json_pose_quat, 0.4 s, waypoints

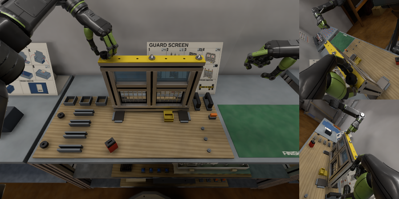R 463 -341 344, 12 32 -94, 32 88 35, 25, tips 16 19 106, 17 75 108, 6 44 74, -10 40 66, -22 39 59. L 570 170 355, -1 0 -100, 31 95 0, 38, tips 16 -20 125, 24 -73 125, 6 -73 125, -10 -41 58, -22 -40 53. Base. Head 0 49. Camera 102 -1 626, 66 0 -75, 0 -100 0
{"right": {"position": [0.463, -0.341, 0.344], "rotation": [0.032, 0.173, 0.969, 0.173], "gripper": 0.025, "thumb": [0.016, 0.019, 0.106], "index": [0.017, 0.075, 0.108], "middle": [0.006, 0.044, 0.074], "ring": [-0.010, 0.040, 0.066], "little": [-0.022, 0.039, 0.059]}, "left": {"position": [0.570, 0.170, 0.355], "rotation": [0.003, -0.154, -0.988, 0.002], "gripper": 0.038, "thumb": [0.016, -0.020, 0.125], "index": [0.024, -0.073, 0.125], "middle": [0.006, -0.073, 0.125], "ring": [-0.010, -0.041, 0.058], "little": [-0.022, -0.040, 0.053]}, "base": [0.000, 0.000, 0.000], "head": [0.000, 0.849]}

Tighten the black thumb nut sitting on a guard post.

{"right": {"position": [0.464, -0.341, 0.343], "thumb": [0.016, 0.019, 0.107], "middle": [0.006, 0.044, 0.073], "ring": [-0.010, 0.040, 0.065], "little": [-0.021, 0.039, 0.059]}, "left": {"position": [0.570, 0.170, 0.354], "rotation": [0.005, -0.034, -0.999, 0.001], "gripper": 0.037, "thumb": [0.015, -0.021, 0.125], "index": [0.024, -0.074, 0.126], "ring": [-0.010, -0.041, 0.063], "little": [-0.021, -0.039, 0.059]}}
